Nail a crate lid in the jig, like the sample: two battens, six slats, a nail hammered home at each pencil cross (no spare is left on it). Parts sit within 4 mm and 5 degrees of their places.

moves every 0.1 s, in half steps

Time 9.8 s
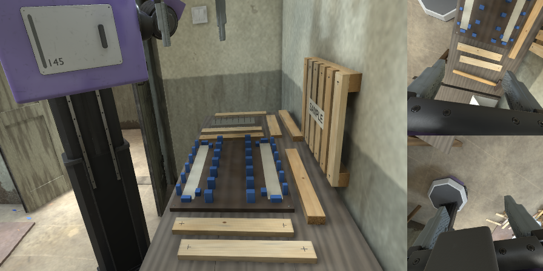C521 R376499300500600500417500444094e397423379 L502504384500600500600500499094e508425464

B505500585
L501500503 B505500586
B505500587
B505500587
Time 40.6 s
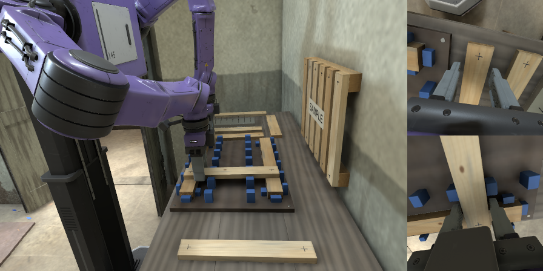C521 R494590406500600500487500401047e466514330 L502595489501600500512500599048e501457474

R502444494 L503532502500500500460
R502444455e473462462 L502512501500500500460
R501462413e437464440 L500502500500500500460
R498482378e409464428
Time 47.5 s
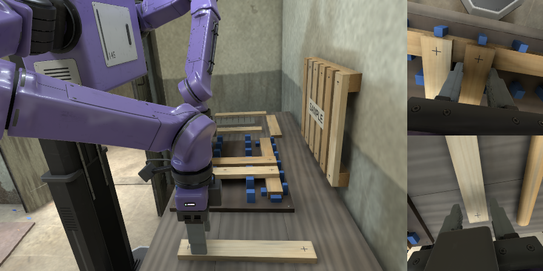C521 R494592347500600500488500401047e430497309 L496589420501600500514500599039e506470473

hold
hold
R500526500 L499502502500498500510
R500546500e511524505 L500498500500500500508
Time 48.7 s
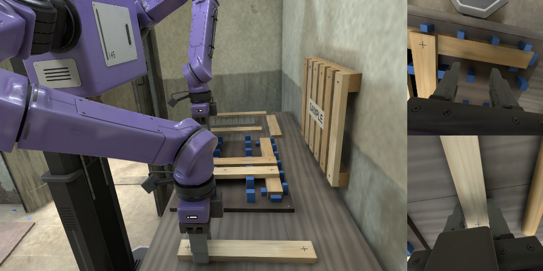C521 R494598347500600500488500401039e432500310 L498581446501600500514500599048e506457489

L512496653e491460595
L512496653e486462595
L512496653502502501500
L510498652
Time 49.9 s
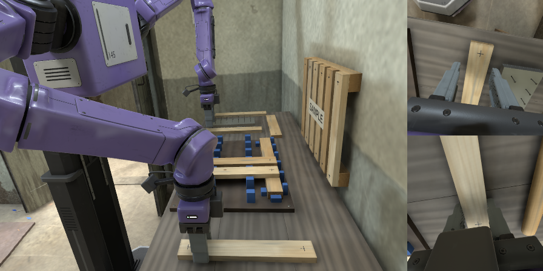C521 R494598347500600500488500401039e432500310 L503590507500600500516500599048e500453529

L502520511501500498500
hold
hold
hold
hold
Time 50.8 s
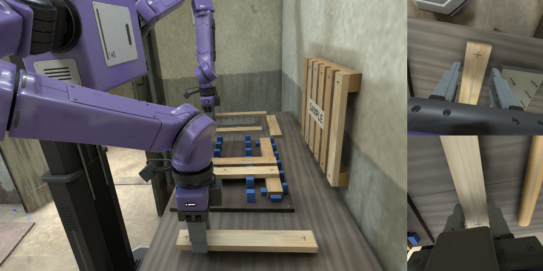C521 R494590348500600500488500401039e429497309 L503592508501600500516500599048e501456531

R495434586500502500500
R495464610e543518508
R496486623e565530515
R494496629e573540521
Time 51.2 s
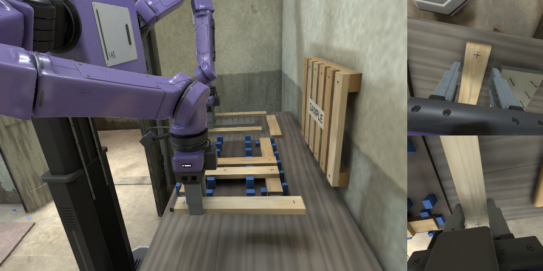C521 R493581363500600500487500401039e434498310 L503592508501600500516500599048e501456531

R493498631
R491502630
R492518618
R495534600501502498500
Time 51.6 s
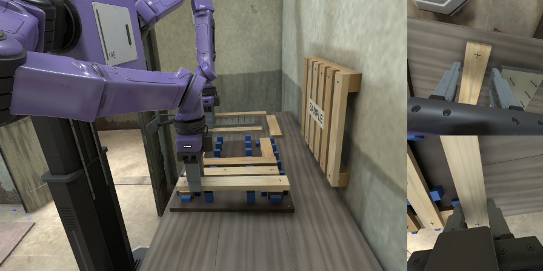C521 R492582383500600500487500401039e448504315 L503591508501600500516500599048e501456531

R497532568
R497522537
hold
hold
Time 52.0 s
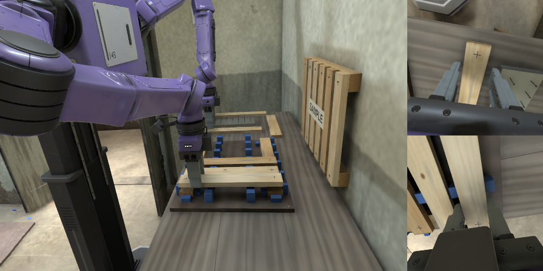C521 R492586391500600500486500401039e455508319 L503592508501600500516500599048e501456531

hold
hold
hold
R502500501
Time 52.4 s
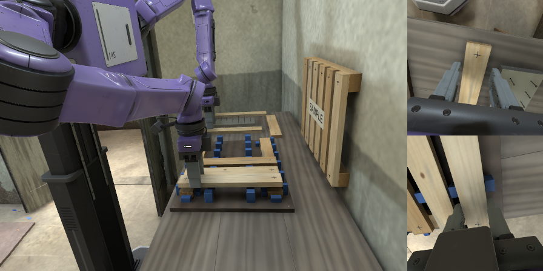C521 R492586391500600501486501401039e454508319 L503592508501600500516500599048e501456531

R503504499
R503514499e501510506
R502522501e500516507
R502520501
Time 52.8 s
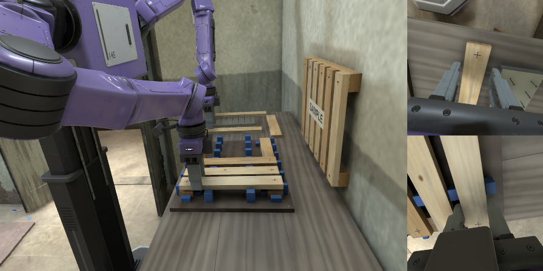C521 R492588391500600500486500401039e455509320 L503591508501600500516500599048e501456531

hold
R500504500
hold
hold
R500502500500500500510 L503524499
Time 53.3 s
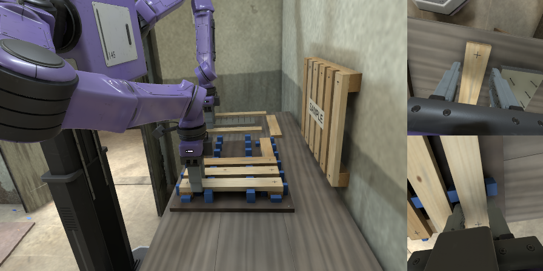C521 R492589391500600500486500401039e455510320 L503592508501600500516500599048e501456531

R500498500500500500508 L504546498e514552522
R500472500 L504548498e514554522
R499446494 L503530499500500500460e507536514
R498440464 L502512501500500500460e503514507
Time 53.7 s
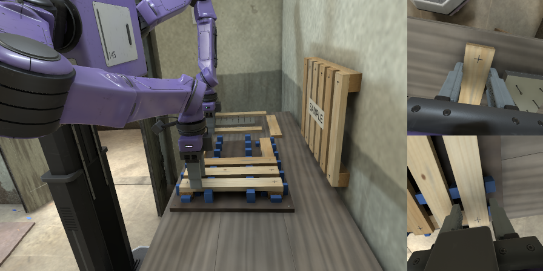C521 R492585391500600500486500401047e454509320 L504598508500600500516500599039e503463533

R494450431 L500504500500500500490e501506503
R493464401 L500504500500500500490e501504503
R492472391 L500504500500500500490e501504503
R493474386 Le501504503
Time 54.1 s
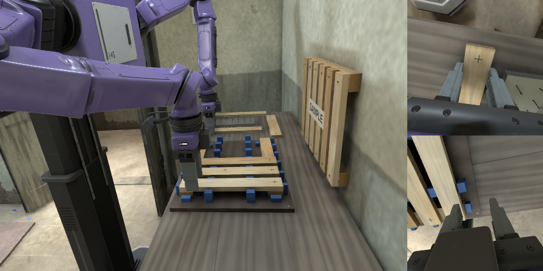C521 R491579377500600501486501401047e443502313 L504598508500600500516500599039e503463533

R493474386
R491474385
R492474391
R495482419
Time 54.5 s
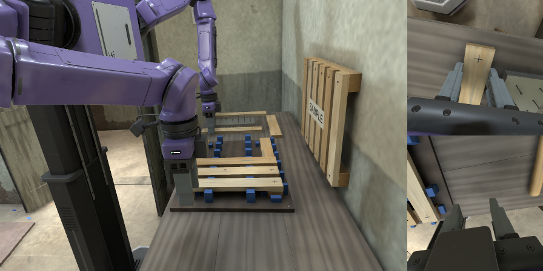C521 R490575359500600501486501401047e429495309 L504598508500600500516500599039e503463534

hold
R500496483
hold
hold
hold
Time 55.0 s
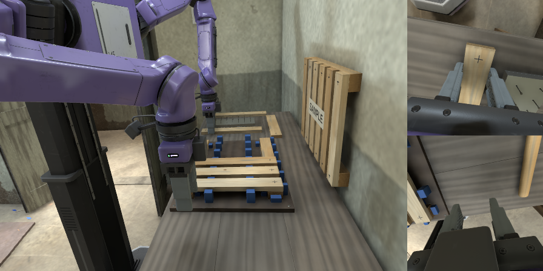C521 R489574355500600501486501401047e424493309 L504598508500600500516500599039e503463534

L500460500
L500418493
L499396466
L493406432
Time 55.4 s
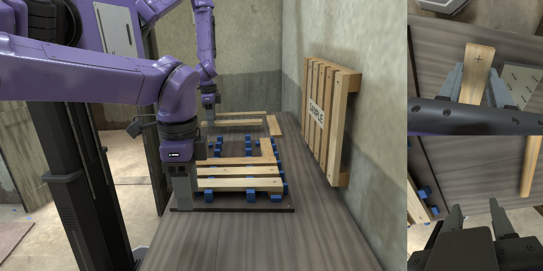C521 R490574355500600500486500401047e424493309 L504587505500600500516500599039e500453529

L488438397501498498500
L488468376
L489488364
L489498360
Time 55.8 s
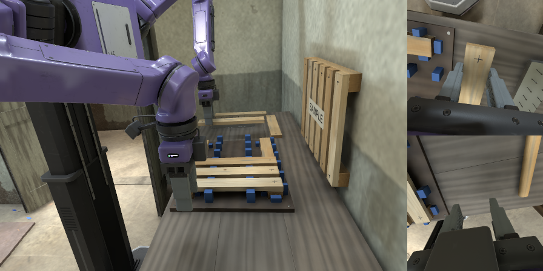C521 R490574355500600500486500401047e424493309 L502581486501600501515499599039e501447517

L487500356
L485500355497498501500
L485498355
L485498355
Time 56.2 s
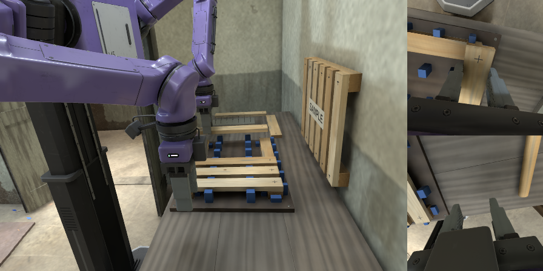C521 R489574355500600500486500401047e424493309 L500581464501600501515499599039e505451504

L487498356
L489502357
L489518367500498500500
L488534386
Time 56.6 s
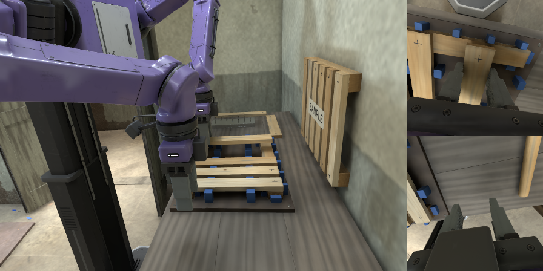C521 R490574355500600500486500401047e424493309 L498582442500600501514499599039e507457490

L491532421
L495522458
hold
hold
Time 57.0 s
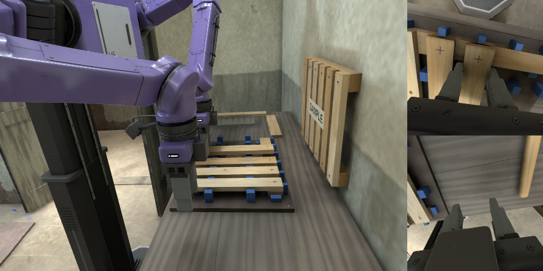C521 R490574355500600500486500401047e424493309 L497586434500600501514499599039e507463483

L500500500498500499500
hold
hold
hold
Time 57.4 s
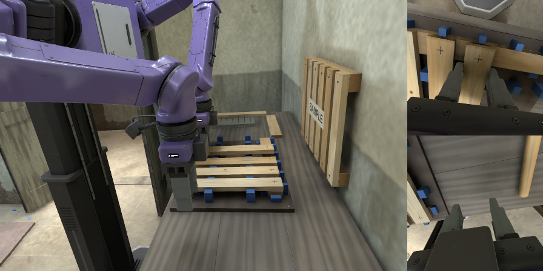C521 R490574355500600500486500401047e424493309 L497586434501600500514500599039e507463483

L503512502
L503524502
L503524502500502500500
hold
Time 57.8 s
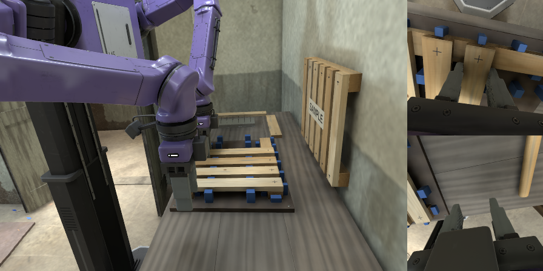C521 R490574355500600500486500401047e424493309 L498589434501600500514500599039e508465482

hold
hold
L499502502500500500510
L499502502500500500508
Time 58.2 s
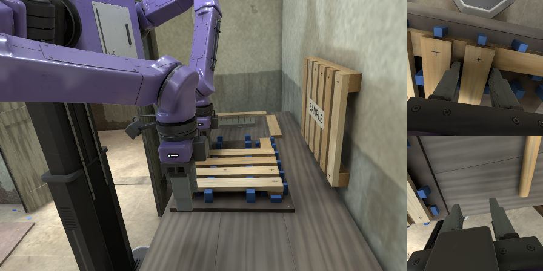C521 R489574355500600500486500401047e424493309 L498589435500600500514500599049e508466482

hold
hold
L500494500e495492494
L500470500
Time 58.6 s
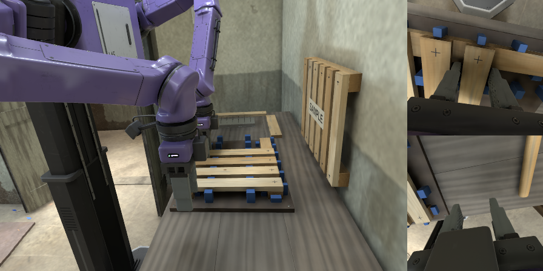C521 R490574355500600500486500401047e424493309 L498589435501600500514500599047e508466482

L500446500
L500448500
L500466500
hold
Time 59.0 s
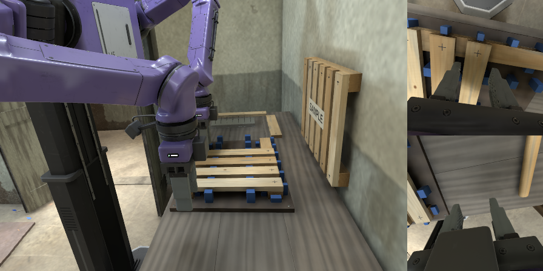C521 R489574355500600500486500401047e424493309 L498582435501600500515500599047e506460484

hold
hold
L500500500
L500500500
L503498492496500499500
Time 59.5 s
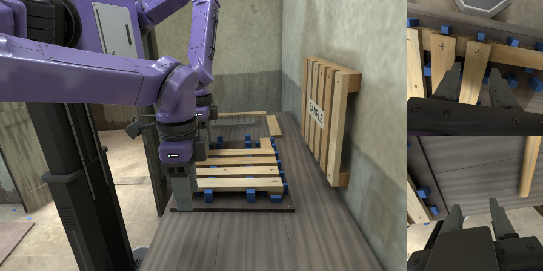C521 R489574355500600500486500401047e424493309 L498582434501600500514500599047e506460484

L509496480487500498500
L517490461478498497500e511510527
L527484443466498496500e517516543
L535474427455498496500e521524555
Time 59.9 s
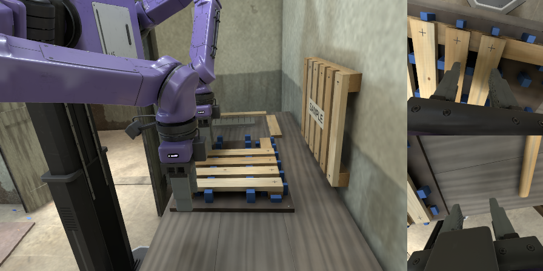C521 R489574355500600500486500401047e424493309 L501580428502599488514512598047e508461487

L546462415443498495500e521528568
L556446407434498494500e521534582
L564430406426498495500e520542596
L573412414421498495500e515550609
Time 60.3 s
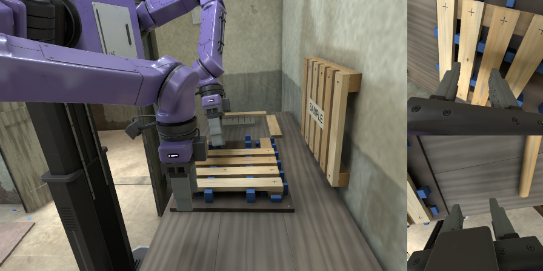C521 R489574355500600500486500401047e424493309 L509572414505589454513545588047e511466499

L581398431417498494500e508558619
L585386457416502491500e499564630
L586384488420504489500e487568636
L584388523427508486500
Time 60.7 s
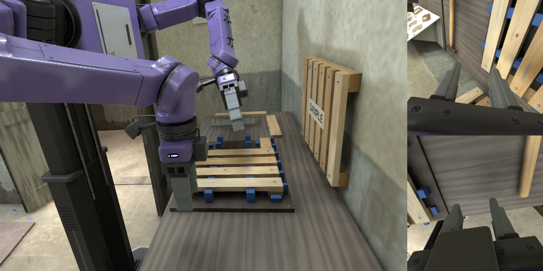C521 R490574355500600501486500401047e424493309 L522555406508561421517577561047e512474517

L576404562438512484500e457576648
L568430599451516483500e442574645
Re499502502 L557462636467518480500e426566641
Re500502500 L543502667487520479500e412560633
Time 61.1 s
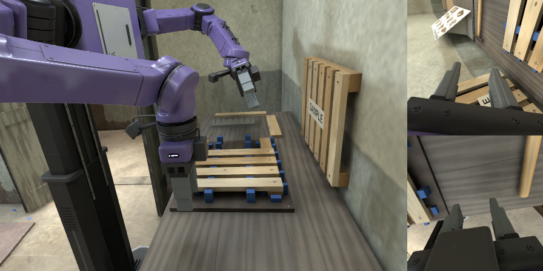C521 R490574355500600501486501401047e424493309 L533544421505538407528588537047e504485540

Re500498500 L530538694508520481500e399552627
L517574720528516483500e388542615
L507602742547512488500e381528603
L497622764562506494500e379516589
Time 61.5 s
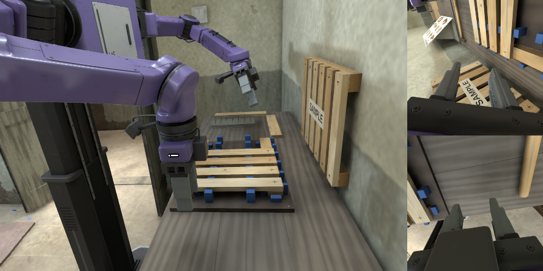C521 R490574355500600500486500401047e424493309 L536554455502549413540580546047e488492559

L489628783573500499500e379506575
L478626795583492503500e378494565
L470612804588486506500e385488552
L459594801590482510500
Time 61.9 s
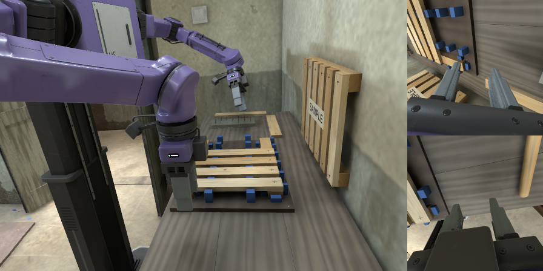C521 R490574355500600500486500401047e424493309 L533573500504581441536554576047e468492570

L451568791586480513500
L447546769580480514500e414480524
Re503496499 L446526739573480511500e427476515
L449510703562482508500e439478512
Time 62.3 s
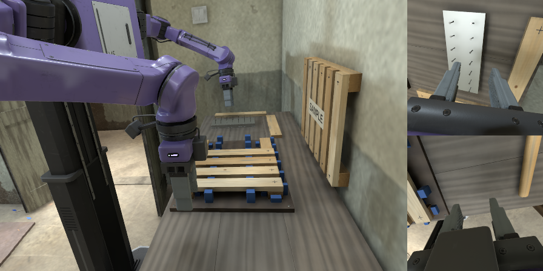C521 R489574355500600500486500401047e424493309 L525580541503598479525520595047e454489574

L456500661550484508500e451482508
L467496616537488506500e467488506
L479496570524492504500e480492501
Le491496499
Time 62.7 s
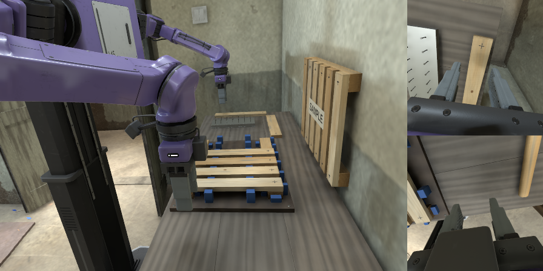C521 R489574355500600500486500401047e424493309 L520580559500600499518501598047e447487575

L495498514
hold
hold
hold
L500544500
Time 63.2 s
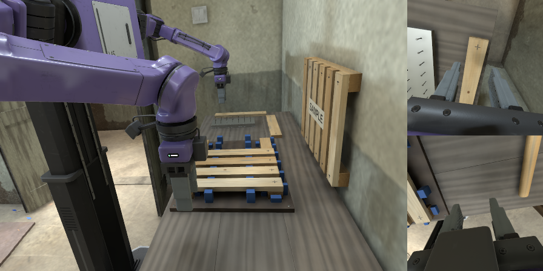C521 R489574355500600500486500401047e424493309 L520580560500600500518500598047e447487575

L500582500
L500584500
L500554500
hold
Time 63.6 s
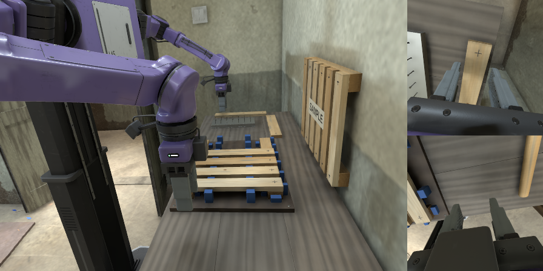C521 R490574355500600500486500401047e424493309 L520591561500600500518500598047e452489575

hold
hold
hold
hold
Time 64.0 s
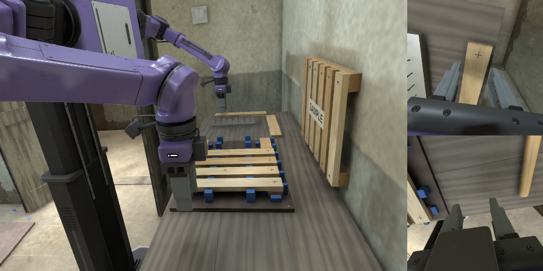C521 R489574355500600500486500401047e424493309 L520591560500600500518500598047e452489575

hold
L503524499
L504546501
L504548501
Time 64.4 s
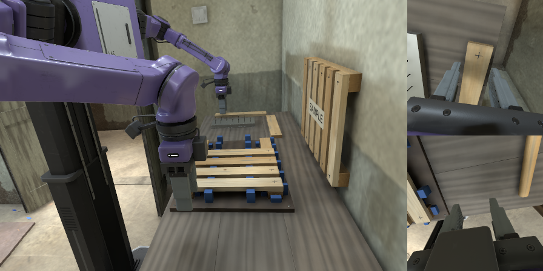C521 R489574355500600500486500401047e424493309 L520594560500600500518500598047e454490574

hold
hold
hold
hold
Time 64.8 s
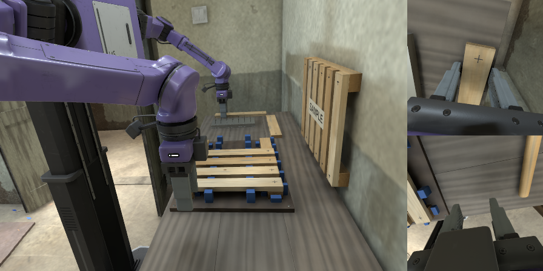C521 R490574355500600500486500401047e424493309 L521598561500600500518500598047e456491574

L500500500500500500460
L500500500500500500460
L502500501500500500461
hold
hold
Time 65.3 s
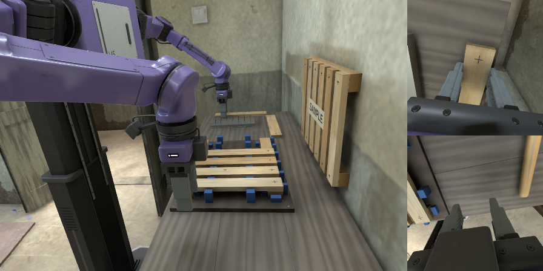C521 R489574355500600500486500401047e424493309 L521598561500600500518500598039e456491574

hold
L499454497
L498414492
L492396458
L482410423
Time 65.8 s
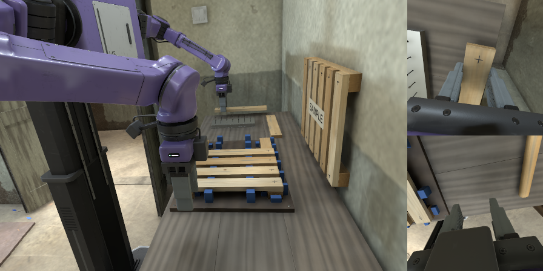C521 R490574355500600500486500401047e425493309 L521589559500600500518500598039e451488575

L477444388
L475472367
L474490357499498502500
L473498351
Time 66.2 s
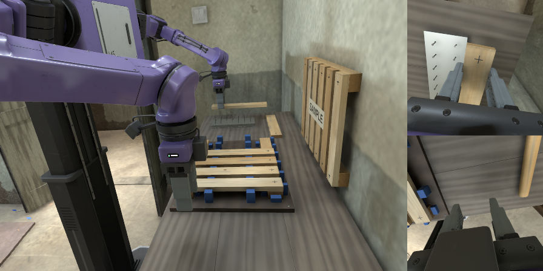C521 R490574355500600500486500401047e424493309 L517582540500600501517499599039e451488575

L472498350
L472498350
L472498350500498500500e576528477
L473500351e587534472
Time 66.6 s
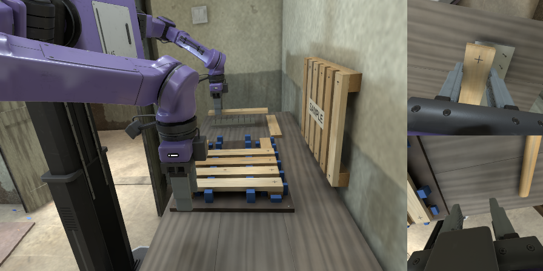C521 R489574355500600500486500401047e424493309 L513581517500600500516500599039e461491573

L472500353e591544463
L473500351498498499500e599544451
L472498350e605544438
L472498350e608546423
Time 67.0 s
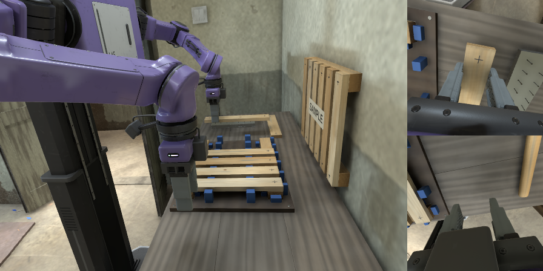C521 R490574355500600500486500401047e424493309 L508582494500600501515499599039e477498565

L470498352
L472498350498498499500
L472500353e599536386
L472502353e589538377
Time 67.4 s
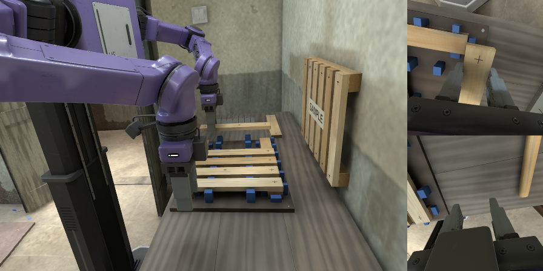C521 R490574355500600500486500401047e424493309 L504582470500600500514500599039e494504550

L473518365e571542379
L476532382e552544388
L484532421
L490522457
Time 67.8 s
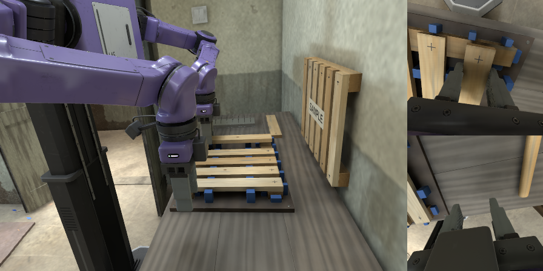C521 R490574355500600500486500401047e424493309 L500585451500600501514499599039e504511532

hold
L499502497500498500500
hold
hold
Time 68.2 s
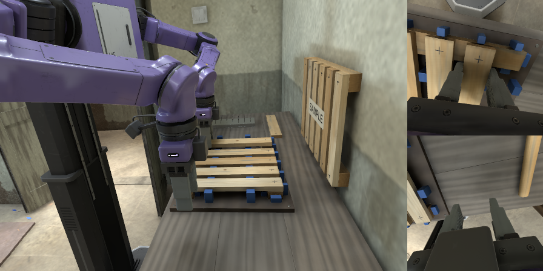C521 R489574355500600500486500401047e424493309 L500586449500600500514500599039e504512530

L500500500500500500500
L500500500
L500506500
L502518501
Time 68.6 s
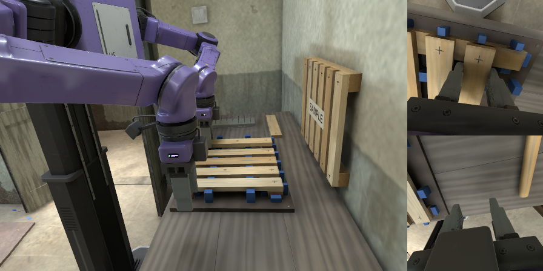C521 R490574355500600500486500401047e424493309 L500587449500600500514500599039e504512530

L502524501
L500520500
hold
hold
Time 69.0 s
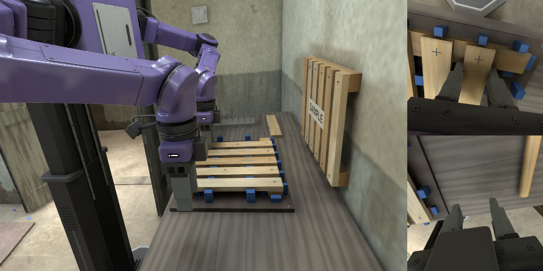C521 R490574355500600500486500401047e424493309 L500590449500600500514500599039e504513530

hold
L499502502500500500510
L499502502500500500508
L499496502
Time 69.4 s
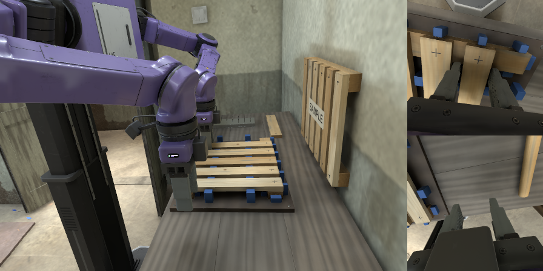C521 R490574355500600500486500401047e424493309 L500590449500600500514500599047e504513530

L500470500
L504444505500502500500e504474512
L521444529500516500500e494470534
L539462556500530500500e478474560
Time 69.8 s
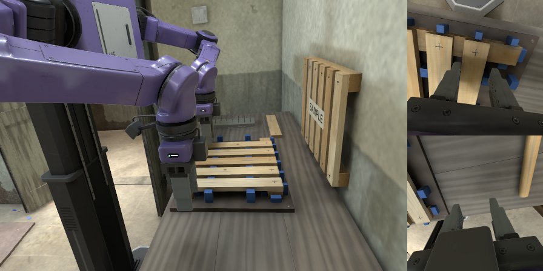C521 R490574355500600500486500401047e424493309 L501583451500600500517500598047e504510531

L557482580500544500500e467474577
L565490590500550500500e461474578
L567494594500552500500e457478574
L565494593500552500500e455478569
